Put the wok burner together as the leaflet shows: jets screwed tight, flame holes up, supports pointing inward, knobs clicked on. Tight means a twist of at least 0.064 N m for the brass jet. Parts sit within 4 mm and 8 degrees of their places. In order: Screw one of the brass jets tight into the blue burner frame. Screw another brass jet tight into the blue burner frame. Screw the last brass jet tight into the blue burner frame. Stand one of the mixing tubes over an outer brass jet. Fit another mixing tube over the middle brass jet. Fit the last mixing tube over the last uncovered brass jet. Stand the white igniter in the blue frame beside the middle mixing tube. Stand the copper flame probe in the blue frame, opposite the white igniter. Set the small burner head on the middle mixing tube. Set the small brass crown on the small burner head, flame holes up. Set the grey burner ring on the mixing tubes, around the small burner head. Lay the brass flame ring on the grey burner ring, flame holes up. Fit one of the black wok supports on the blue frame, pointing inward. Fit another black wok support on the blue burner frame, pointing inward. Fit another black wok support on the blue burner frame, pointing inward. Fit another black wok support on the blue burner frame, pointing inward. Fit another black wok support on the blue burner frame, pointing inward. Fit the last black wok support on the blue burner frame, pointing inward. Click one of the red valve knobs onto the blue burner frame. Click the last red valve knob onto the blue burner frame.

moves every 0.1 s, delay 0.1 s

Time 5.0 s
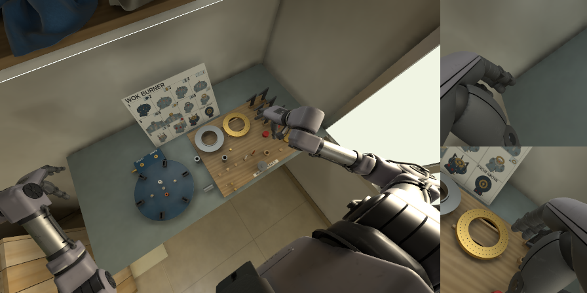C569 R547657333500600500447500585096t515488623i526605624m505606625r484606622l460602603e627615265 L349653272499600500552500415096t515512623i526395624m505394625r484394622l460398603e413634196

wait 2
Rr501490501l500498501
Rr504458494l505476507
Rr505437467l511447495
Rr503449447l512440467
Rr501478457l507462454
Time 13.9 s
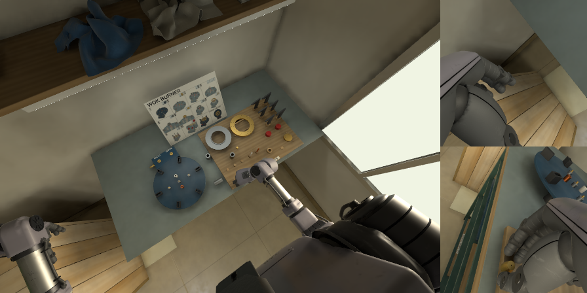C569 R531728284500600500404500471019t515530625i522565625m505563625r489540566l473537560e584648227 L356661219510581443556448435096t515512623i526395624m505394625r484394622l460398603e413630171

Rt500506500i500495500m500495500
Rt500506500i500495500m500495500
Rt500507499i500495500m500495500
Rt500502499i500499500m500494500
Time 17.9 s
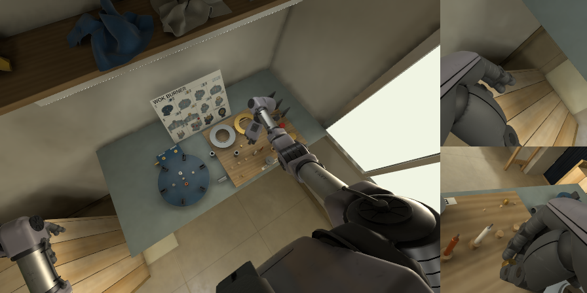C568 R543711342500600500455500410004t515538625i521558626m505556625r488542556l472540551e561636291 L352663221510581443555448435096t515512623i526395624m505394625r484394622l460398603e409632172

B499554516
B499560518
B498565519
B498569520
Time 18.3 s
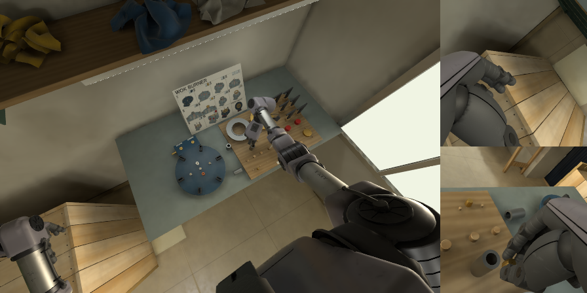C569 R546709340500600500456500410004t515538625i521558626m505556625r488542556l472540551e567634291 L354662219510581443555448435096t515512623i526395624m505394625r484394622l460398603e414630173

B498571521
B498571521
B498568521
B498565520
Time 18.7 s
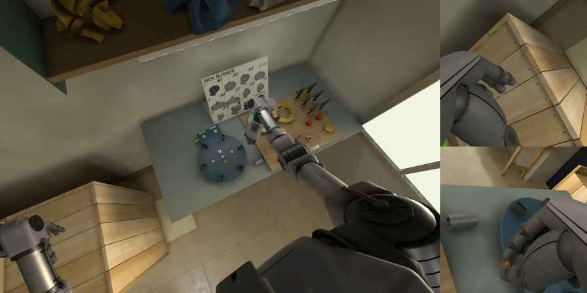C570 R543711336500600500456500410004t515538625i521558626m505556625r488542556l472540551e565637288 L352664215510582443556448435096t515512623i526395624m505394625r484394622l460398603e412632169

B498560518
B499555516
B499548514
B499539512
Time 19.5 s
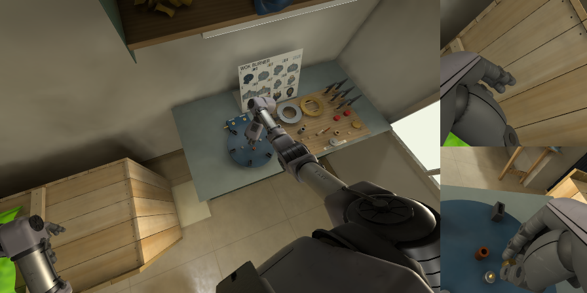C569 R544708345500600500455500411004t515538625i521558626m505556625r488542556l472540551e562634295 L352661225509582443555448435096t515512623i526395624m505394625r484394622l460398603e409629176

hold
hold
hold
hold
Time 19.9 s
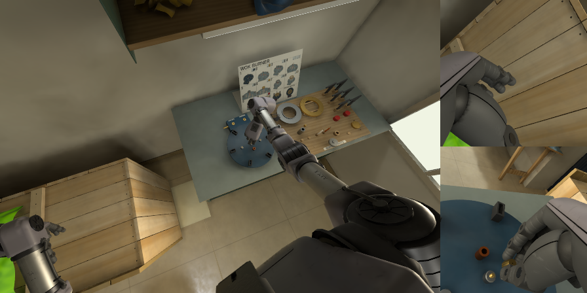C569 R544708345500600500455500411004t515537625i521557625m505556625r488543556l472541550e562634295 L352661225509581443555448435096t515512623i526395624m505394625r484394622l460398603e409629176

R501509501
R501518502500499500500
R500518501
R500512501
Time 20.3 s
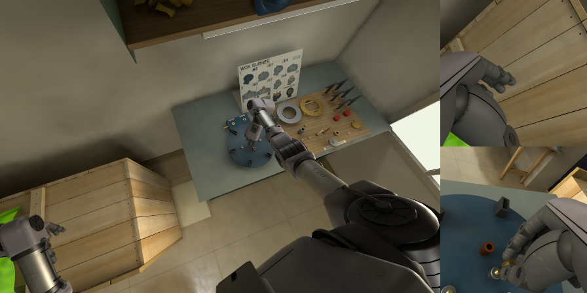C569 R544713345499600499456499410004t515537625i521557625m505556625r488543556l472541550e560632297 L352661225509581443555448435096t515512623i526395624m505394625r484394622l460398603e409630176

hold
R500502500
hold
hold
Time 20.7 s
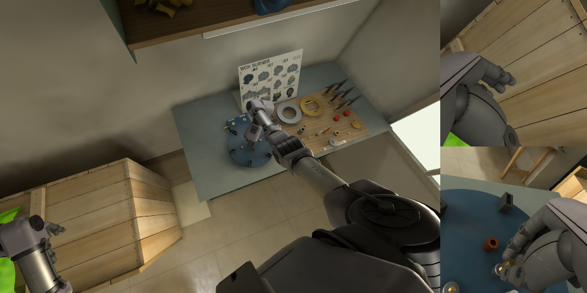C569 R545715345500600500456500410004t515537625i521557625m505556625r488543556l472541550e557630300 L352661225509581443555448435096t515512623i526395624m505394625r484394622l460398603e409630176

hold
R501500500
R501501499
hold
R500502500
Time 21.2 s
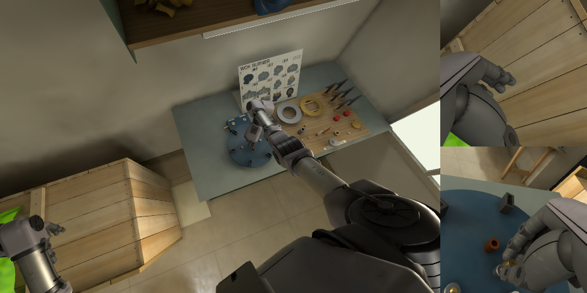C569 R545715345500600500456500410004t515537625i521557625m505556625r488543556l472541550e557630299 L352661225509581443555448435096t515512623i526395624m505394625r484394622l460398603e409629176

R500503500
R500504500
R500505499
R500505499
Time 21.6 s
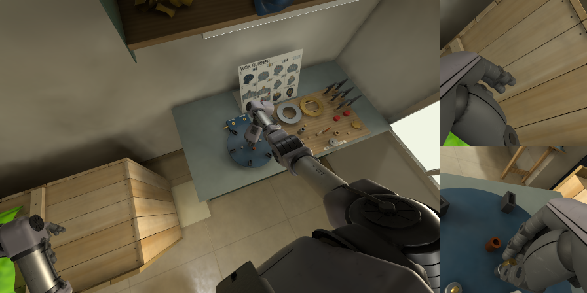C569 R545717345500600500456500410004t515537625i521558625m505555625r488543556l472541550e556629300 L352661225509581443555448435096t515512623i526395624m505394625r484394622l460398603e409629176

R500499500
hold
hold
Rt503514495i499492497m500493496
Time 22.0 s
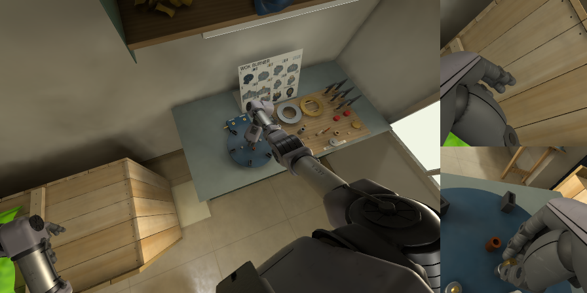C569 R545716345500600500456500410004t515537625i521558625m505555625r488543556l472541550e556629300 L352661225509581443555448435096t515512623i526395624m505394625r484394622l460398603e409630176

hold
hold
hold
R500501501
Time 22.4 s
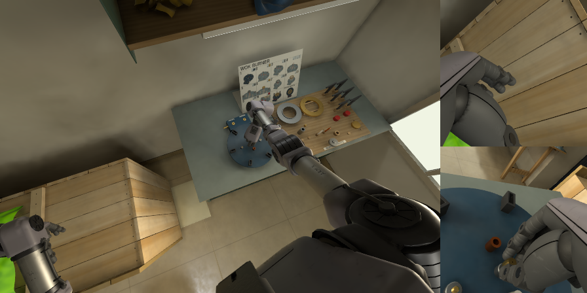C569 R545716345500600500456500410004t516537625i521558625m505555624r488543556l472541550e556629301 L352661225509581443555448435096t515512623i526395624m505394625r484394622l460398603e409630176

R500502501
R498501501
R498501499t500514495i499491497
R499501498
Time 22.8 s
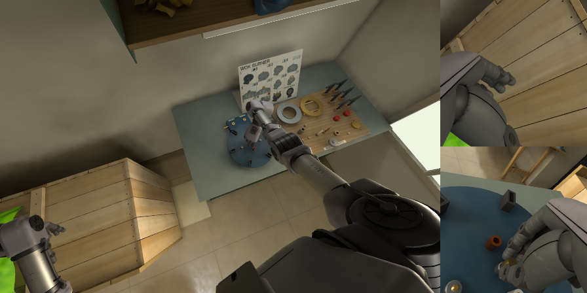C569 R545717346500600500456500410004t516537625i521558625m505554624r488543556l472541550e555628302 L352661225509581443555448435096t515512623i526395624m505394625r484394622l460398603e409629176

R500502497
R501502498t501515495i499492498m500495498
R502502498
R502502499
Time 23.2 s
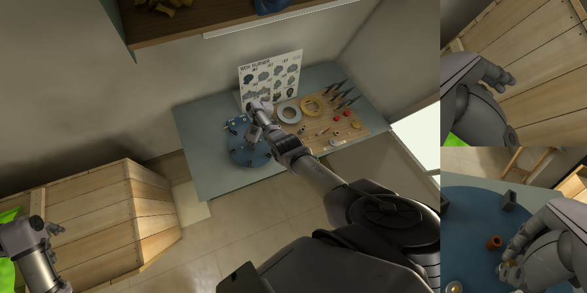C569 R545717345500600500456500410004t515536625i521556625m505554624r488543556l472541550e555628301 L352661225509581443555448435096t515512623i526395624m505394625r484394622l460398603e409630176

R502502500
hold
R501502500t502515495i500495498m500496498
R500502500t502516495i500494498m500495498
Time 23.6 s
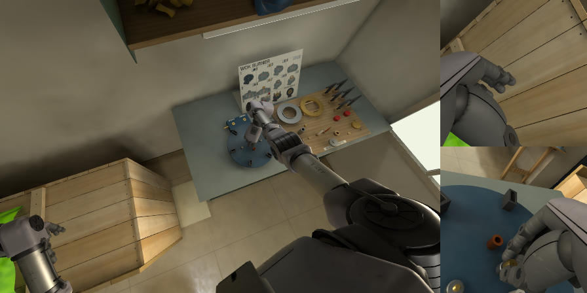C569 R545718345499600500456500410004t515536625i521556625m505555625r488543556l472541550e555627302 L352661225509581443555448435096t515512623i526395624m505394625r484394622l460398603e409630176

R500501500
R500501499i499492497m500494497
R500501498
hold
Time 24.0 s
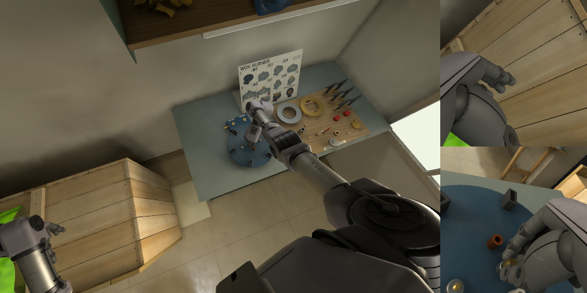C569 R545718346500600500456500410004t515537625i521557625m505555625r488543556l472541550e554626303 L352661225509581443555448435096t515512623i526395624m505394625r484394622l460398603e409630176

hold
hold
R501501499500515500500
R501502499500535500500
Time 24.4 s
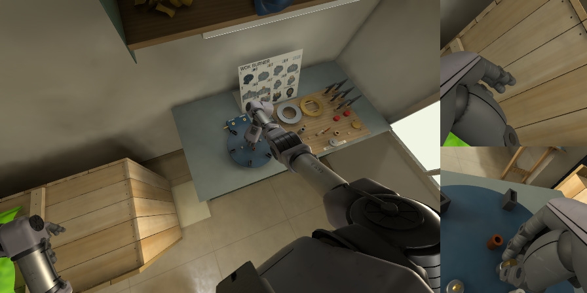C569 R545718346500600500449500414004t515537625i521557625m505555624r488543556l472541550e557629301 L352661225509582443555448435096t515512623i526395624m505394625r484394622l460398603e409630176

R501501498500547500500
R501501498500551500500
R501501498500552501500
R501501498500551501500
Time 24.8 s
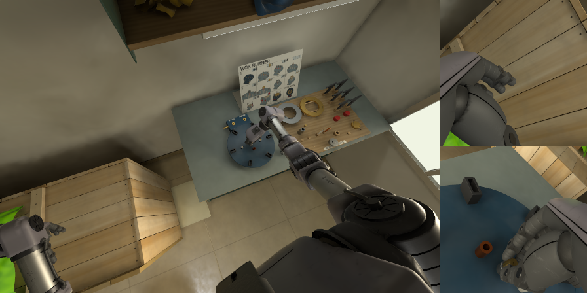C569 R545718345501600500409501458004t515537625i521557625m505555625r488543556l472541550e573637288 L352661225509582443555448435096t515512623i526395624m505394625r484394622l460398603e409629176

R501502498500552501500
R501502498500553501500
R501501498501552501500
R500501498501551500500
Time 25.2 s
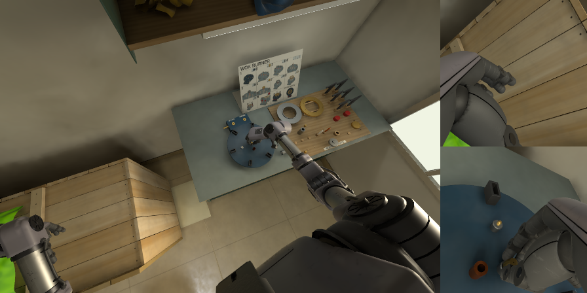C569 R545718345500600499408501539004t515537625i521557625m505555625r488543556l472541550e590642265 L352661225509582443555448435096t515512623i526395624m505394625r484394622l460398603e409629176

R500502498501552500500
R500502498501551500500
R500501498501551500500
R499502498501552500500
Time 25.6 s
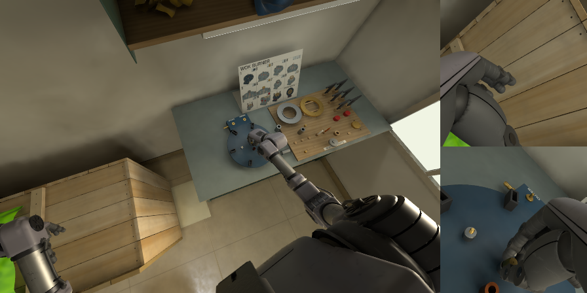C569 R545718345500600499450501587004t515538625i521558625m505556625r488543556l472541550e585646253 L352661225509582443555448435096t515512623i526395624m505394625r484394622l460398603e409629176

R499502498500552499500
R499502498500552499500
R499502499500551499500
R500502499500551499500
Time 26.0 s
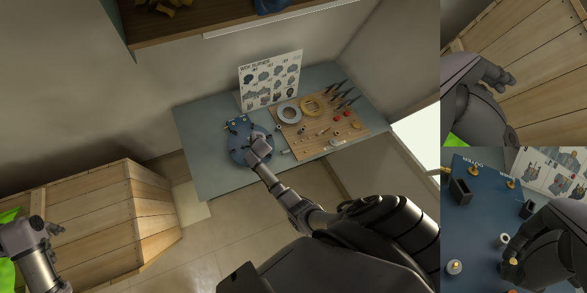C569 R544718345499600499522501598004t515538625i521558625m505556625r488543556l472541550e570650247 L352661225509582443555448435096t515512623i526395624m505394625r484394622l460398603e409630176

R500502499500552499500
R500502499500552499500
R500502499499553499500
R500502499499552499500
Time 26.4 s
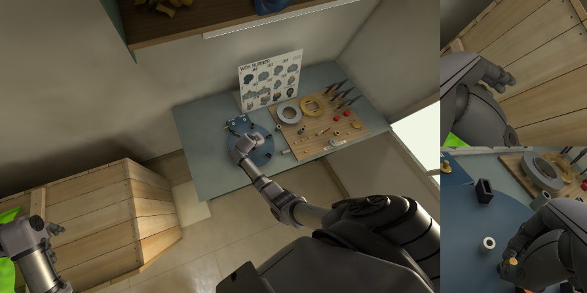C569 R544718345498600501582501558004t515538625i521558625m505555625r488543556l472541550e555650255 L352661225509581443555448435096t515512623i526395624m505394625r484394622l460398603e409630176

R500501499499552499500
R500501499499552499500i499490496m500495498
R501501499498553500500
R501501499498551500500
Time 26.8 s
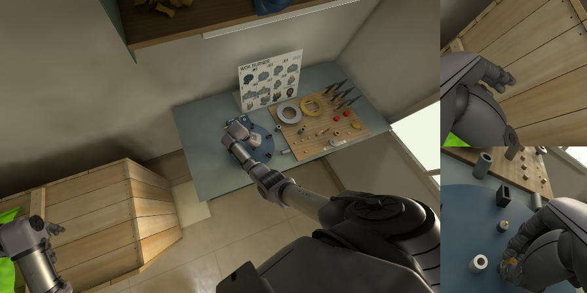C569 R544718345499600501599501486004t515538625i521558625m505555625r488543556l472541550e544644273 L352661225509582443555448435096t515512623i526395624m505394625r484394622l460398603e409630176

R501501499498550500500
R500501499499542500500
R500500498499522500500
hold
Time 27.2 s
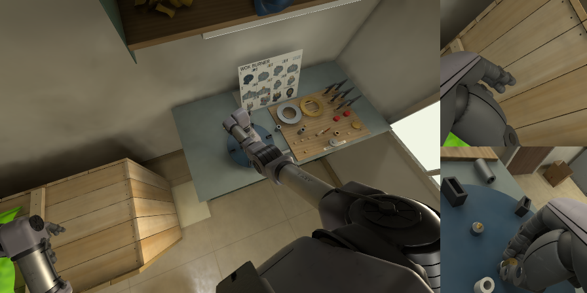C569 R545718346500600501571501429004t515537625i521557625m505555625r488543556l472541550e539632293 L352661225509582443555448435096t515512623i526395624m505394625r484394622l460398603e409630176

R500501498
R500501498500500500500
hold
hold
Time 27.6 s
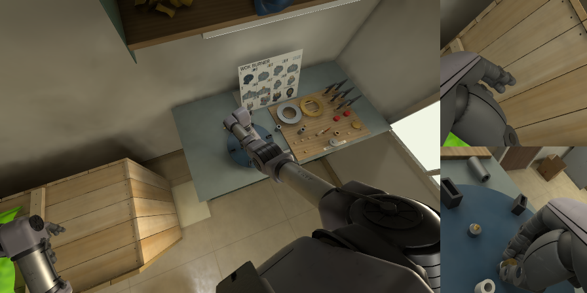C569 R545718346500600500569501428004t515537625i521557625m505555624r488543556l472541550e539631294 L352661225509582443555448435096t515512623i526395624m505394625r484394622l460398603e409630176

R500500499500500500500
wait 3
Rt501511496i500495498m500497499
Rt500502500i500499500m500499500
Rt500499500i500501500m500501500
hold
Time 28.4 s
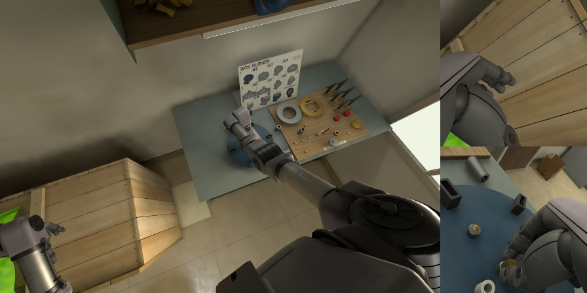C569 R545718345500600500568500427007t515535626i521558625m505555625r488543556l472541550e539631294 L352661225509581443555448435096t515512623i526395624m505394625r484394622l460398603e409630176

Ri500501500m500502500
Rt500500499i500501500
Rt500497500i500504500m500504500
Rt500493499i501508500m500507500r500498504l500498503
Rr500499505l500499504
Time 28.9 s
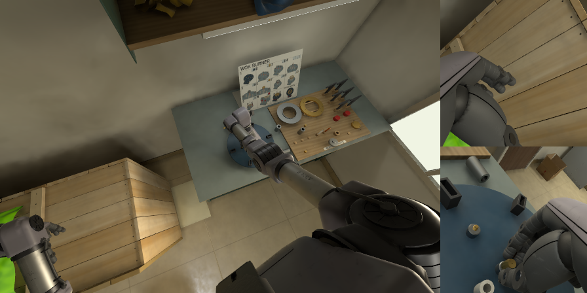C569 R545718345500600500569500427012t515532625i522561625m505558625r488543556l472540550e539631294 L352661225509581443555448435096t515512623i526395624m505394625r484394622l460398603e409629176

Rt500497499i500503500r500499505l500499505
R500500501500493500500t500501500i500499500r500499505l500499505
R500501501500473500500m500501500r500499505l500499504
R499502499500456500500t500501500r500499504l500499503
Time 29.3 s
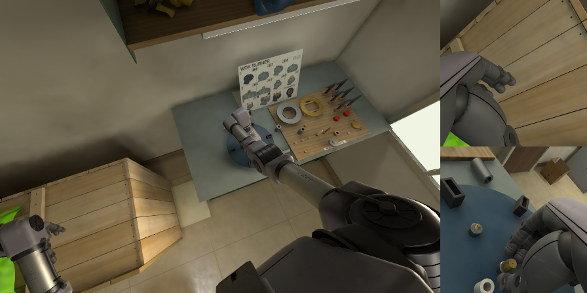C569 R545718346500600500575501434021t515529624i522565625m505564625r489541563l473538557e539631293 L352661225509581443555448435096t515512623i526395624m505394625r484394622l460398603e409630176

R499502498500448500500l500499502
R500500500501446500500
R500500500501446499500
R500500499501446499500
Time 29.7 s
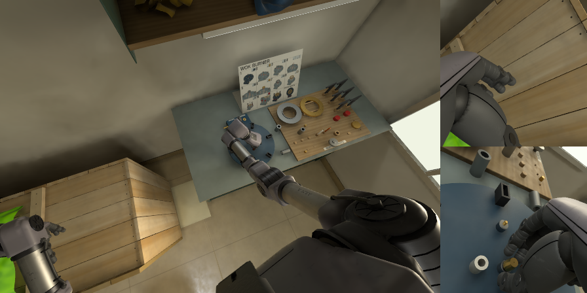C569 R544718346499600499600501501020t515529624i522564625m505564625r489540566l473537559e543643275 L352661225509581443555448435096t515512623i526395624m505394625r484394622l460398603e409629176

R500500500501446500500
R500500501501446500500
R500500500501445500500
R500499500501446501500
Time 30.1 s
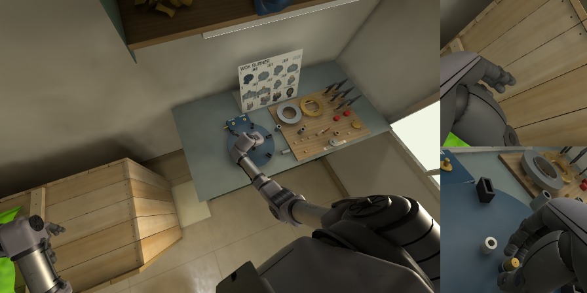C569 R544719345500600499563501578020t515529624i522564625m505564625r489540566l473537559e558650253 L352661225509581443555448435096t515512623i526395624m505394625r484394622l460398603e409629176

R500499500501446501500
R500499500501446501500
R501499500501447501500
R501499500501447501500
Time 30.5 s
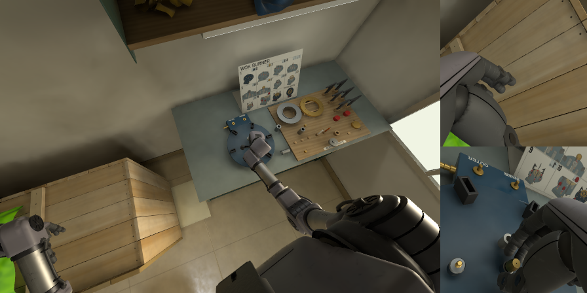C569 R544719345501600499501501600020t515529624i522564625m505564625r489540566l473537559e569650248 L352661225509581443555448435096t515512623i526395624m505394625r484394622l460398603e409629176

R501499501501448502500
R500499501500449502500
R500499501500447501500
R499499500500446501500m500502501
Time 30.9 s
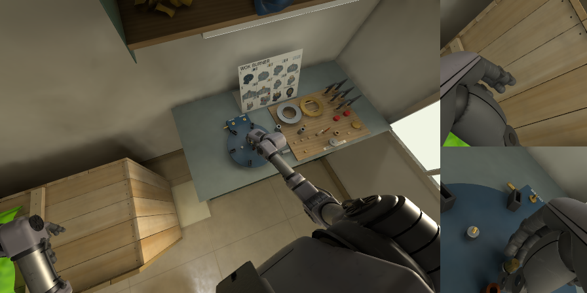C569 R544719345501600500433501574019t515529624i522564625m505562624r489540566l473537559e584646254 L352661225509581443555448435096t515512623i526395624m505394625r484394622l460398603e409629176

R499499500499446501500
R501498501499445501500
R501498501499446502500
R500498501499445501500t500501500i500499500m500499500
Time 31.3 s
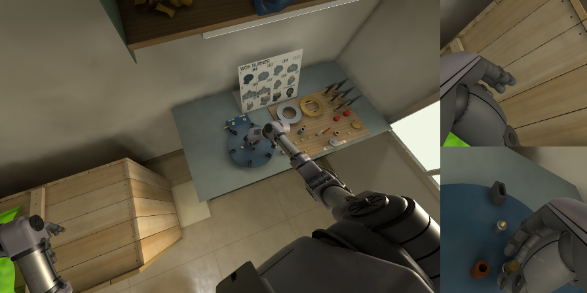C569 R544719345501600501400501505020t515529624i522564625m505564625r489540566l473537559e587642271 L352661225509581443555448435096t515512623i526395624m505394625r484394622l460398603e409630176

R500498501499446500500t500504500i500496500m500496500
R499499501499446500500
R500499500499446500500t500504500i500496500m500495500
R499498500499449499500t500504500i500496500m500495500
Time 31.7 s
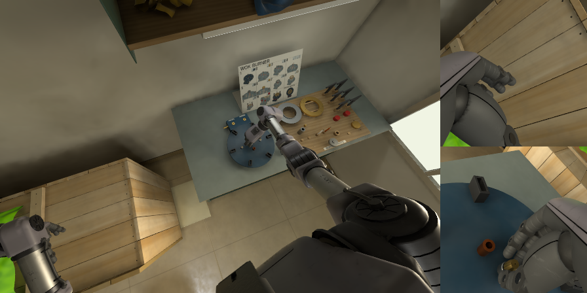C569 R545719345499600501425500434014t515532624i522561625m505561625r489540566l473537559e570636290 L352661225509581443555448435096t515512623i526395624m505394625r484394622l460398603e409630176

R500497500499466499500t500499500i500496500m500495500
R500496500i500496500m500495500
R502498499499497499500m500495500
Ri500501500m500495500
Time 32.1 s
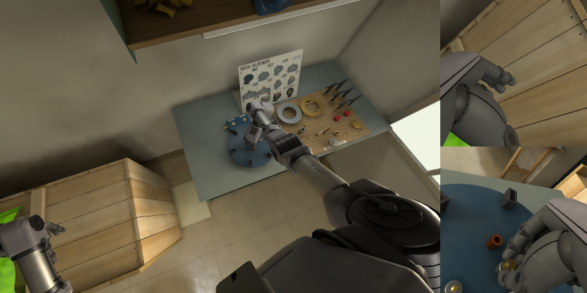C569 R545718345499600500456500410009t515531624i521557625m505555626r489540566l473537559e555628301 L352661225509581443555448435096t515512623i526395624m505394625r484394622l460398603e409630176

Rt500505499i500499499m500499499
Rt501510497i500496498m500497497r500500498l500501498
Rt501509498i500496499r500500497l500500497
Rt500507498
R501500500500502500500t500508498i500496499m500496498r500500497l500500498
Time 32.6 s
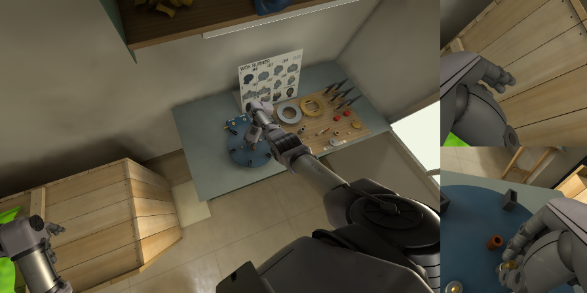C569 R545718345499600500456500410007t515533624i521556625m505554625r489540564l473538558e555628302 L352661225509581443555448435096t515512623i526395624m505394625r484394622l460398603e409630176

R501501500500520500500t501510497i500495498r500500497l500500498
R500501500500540500500t501511497i500494498m500494497l500500498
R501500499500552500500t501509497m500496498r500500497l500500498
R500500500500553501500t502509497m500495498l500501498
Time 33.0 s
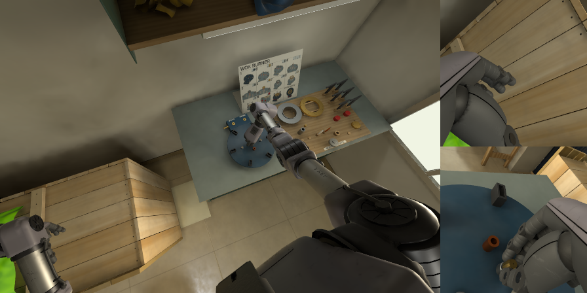C569 R545718345500600500433500426005t515535624i521556625m505554625r489540561l473538555e564633296 L352661225509581443555448435096t515512623i526395624m505394625r484394622l460398603e409630176

R500500500500554501500t502511497i499494498r500501497l500501498
R500500500500555501500m500494497l500501498
R500500500500555501500i499493497r500501498
R500500500501555501500r500501499l500501499
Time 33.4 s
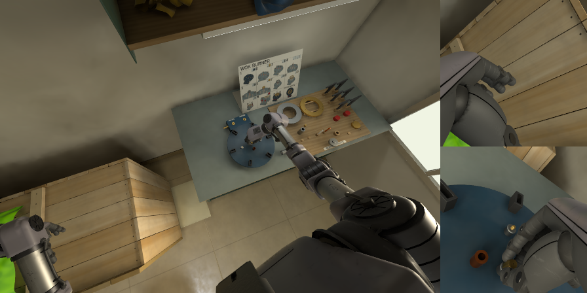C569 R545718345501600499400501493005t514535624i521556625m505554625r488541558l473539552e584640277 L352661225510582443555448435096t515512623i526395624m505394625r484394622l460398603e409629176

R500500500501554501500r500501499
R500500500501554501500
R500500500501553500500
R500500500501552499500
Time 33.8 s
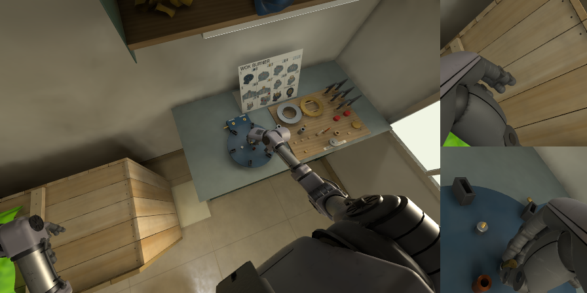C569 R545718345499600498431501573005t515535624i521556625m505554625r488542556l472539551e586646255 L352661225509581443555448435096t515512623i526395624m505394625r484394622l460398603e409629176

R500500500501551499500
R500500500501552499500t503511496m500495498r500501499l500501499
R500500500501553499500
R499500501501554499500
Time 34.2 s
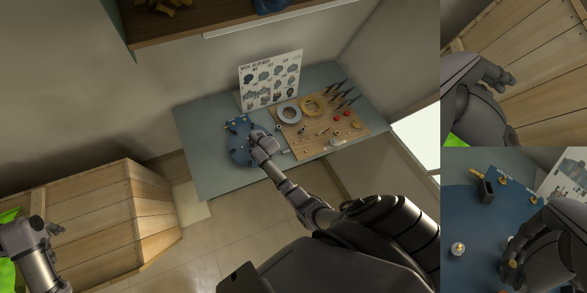C569 R545718345499600498488502599005t515535624i521556625m505554625r488542556l472540551e576649248 L352661225509581443555448435096t515512623i526395624m505394625r484394622l460398603e409630176

R500500501501553499500
R500499501500555499500
R500499501500554499500
R500499501500554498500
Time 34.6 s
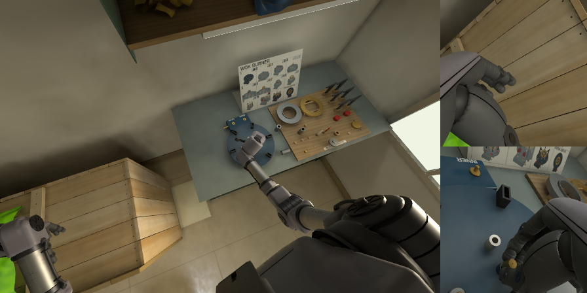C569 R545718346498600500562501579005t516535624i521556625m505553625r488543555l472540550e560650252 L352661225509581443555448435096t515512623i526395624m505394625r484394622l460398603e409630176

R500499500499554498500
R500499500499555499500
R500499500499554500500
R501499500499554499500
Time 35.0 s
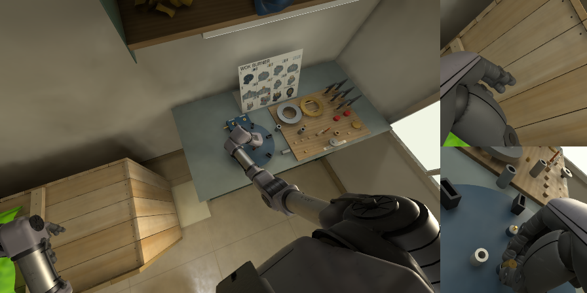C569 R545718346499600501599501513005t516535624i521556625m505553624r488543555l472540550e546646268 L352661225509581443555448435096t515512623i526395624m505394625r484394622l460398603e409630176

R501499500499555499500t501512496m500497499
R500499500499553500500
R500498500499539500500
R500499500499518500500
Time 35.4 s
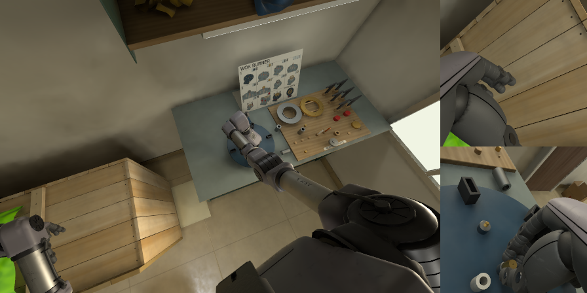C569 R545718345500600501580501440005t515535624i521556624m505553625r488543555l472540550e540635289 L352661225509581443555448435096t515512623i526395624m505394625r484394622l460398603e409630176

R500499500499505500500
Rt502511497
hold
hold
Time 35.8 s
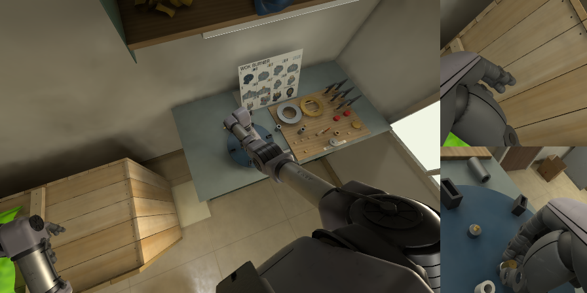C569 R545718345500600500569500428005t515535624i521556624m505554625r488543555l472540550e539631294 L352661225509581443555448435096t515512623i526395624m505394625r484394622l460398603e409629176

Rt501505498i500497499m500498499
Rt500500499i500501500m500501500
Rt500499500
Ri500501500m500501500
Rt500499500i500501500m500501500
Rt500499500i500502500m500502500
Rt500496500i500505500m500506500r500499502l500499501
Ri501505500m500510499r500499505l500499504
Ri500504500m500507500r500499505l500499505
